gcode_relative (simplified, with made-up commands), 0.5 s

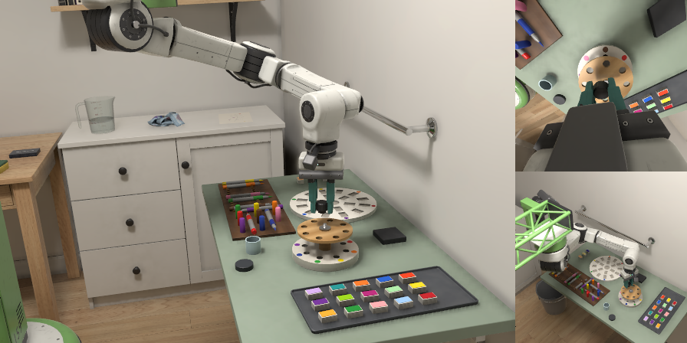R 730 -158 874, 0 0 -100, 93 -37 0, 26. Base. Camera 402 -1223 1334, 16 93 -32, 98 -19 -5

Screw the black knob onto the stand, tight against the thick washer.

G91 G1 X-1.9 Y-17.4 Z-11.7 A0.2 B0.2 C1.3 S0.0
